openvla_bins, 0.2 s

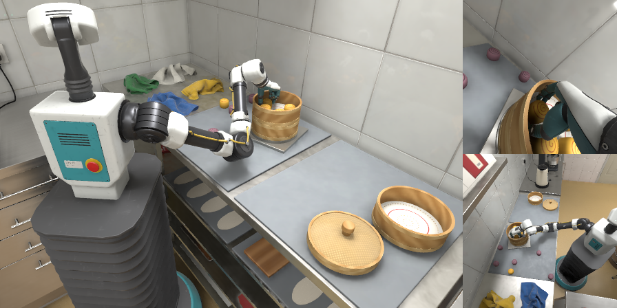R 157 -225 1383, 4 78 62, 70 -47 54, 54, tips 15 12 125, 23 81 126, 6 81 126, -10 41 61, -22 40 55. Base. Camera 759, 1 -82 -58

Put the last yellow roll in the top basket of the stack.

128 119 121 128 128 128 146 128 129 127 128 127 127 128 128 128 128 128 129 128 128 129 128 128 128
